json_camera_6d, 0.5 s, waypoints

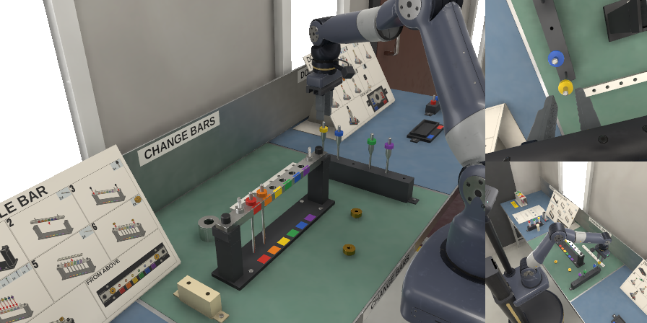R 222 -132 1324, 6 88 48, -63 40 -66, 27. Base. Camera 712, -6 -88 -47
{"arm": {"position": [0.222, -0.132, 1.324], "rotation": [0.776, 0.263, -0.574, -0.628, 0.404, -0.665], "gripper": 0.027}, "base": [0.000, 0.000, 0.000]}

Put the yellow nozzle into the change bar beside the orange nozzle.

{"arm": {"position": [0.225, -0.111, 1.336], "rotation": [0.776, 0.263, -0.573, -0.628, 0.404, -0.665], "gripper": 0.020}, "base": [0.000, 0.000, 0.000]}
